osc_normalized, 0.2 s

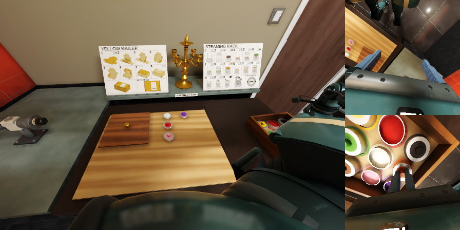R 115 -754 61, 0 0 -100, 41 -91 0, 14. L 263 235 419, 0 0 -100, 0 100 0, 110. Base. Head -30 42. Camera 102 -41 486, 64 -37 -67, -50 -87 0

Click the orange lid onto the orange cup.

[-0.002, -0.005, 0.000, -0.003, -0.002, 0.000, 0.43, 0.000, 0.000, 0.000, 0.000, 0.000, 0.000, -1.00, 0.000, 0.000, 0.000, 0.000, 0.000]
